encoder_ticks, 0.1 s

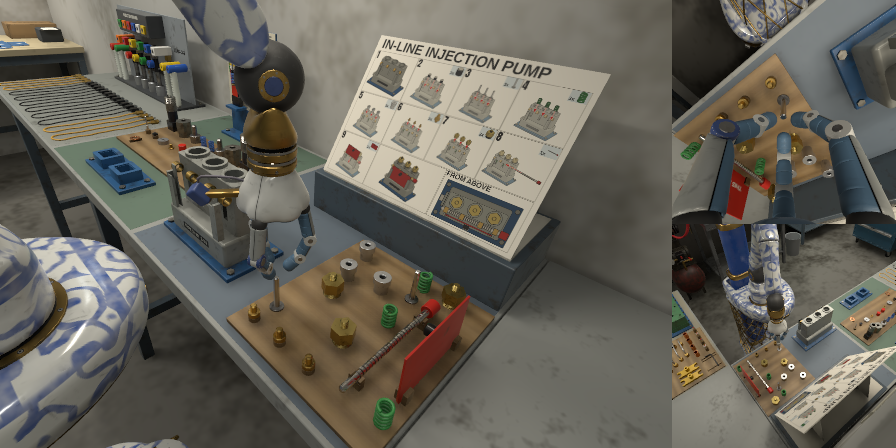R joints -2 15 -25 132 11 35 -55, 368 -117 897, 0 0 -100, 91 42 0, 20, tips 0 -18 147, 15 9 147, -16 9 147. Torso joints 513. Base. Camera 110 -453 1237, 63 56 -54, 69 -72 7
2023,2213,1763,3547,2169,2449,1417,20,0,-18,147,15,9,147,-16,9,147,513,0,0,2048

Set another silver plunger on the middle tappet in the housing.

2033,2230,1771,3551,2183,2430,1403,20,0,-18,147,15,9,147,-15,9,147,513,0,0,2048
